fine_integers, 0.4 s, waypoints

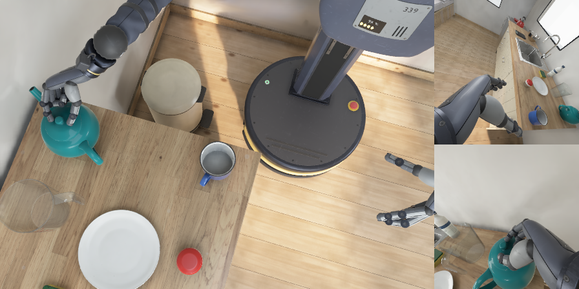R 488 -646 1052, 79 7 -61, 9 -100 0, 18, tips 16 24 124, 15 70 125, 6 44 67, -10 40 58, -22 40 53. L 466 74 1179, 1 -88 -47, -95 -17 28, 96, tips 15 12 123, 21 -106 124, 4 -106 125, -13 -107 122, -28 -104 102. Camera 672 -219 1990, -23 -6 -97, -28 96 1
48831,-64622,105202,-27838,-1211,-13624,1797,1557,2403,12424,1526,7011,12527,649,4389,6705,-971,4030,5836,-2166,4019,5347,46581,7363,117913,17595,-12447,7628,9600,1502,1196,12310,2112,-10563,12425,398,-10616,12531,-1257,-10691,12154,-2815,-10435,10223

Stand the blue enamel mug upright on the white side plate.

47783,-63852,107430,-27853,-1144,-13630,2764,1548,1457,12425,1523,7886,12532,651,4342,7290,-968,3992,6344,-2077,3904,5866,46584,7342,117914,17599,-12443,7628,9600,1502,1196,12309,2112,-10563,12425,398,-10616,12531,-1257,-10691,12154,-2815,-10435,10223
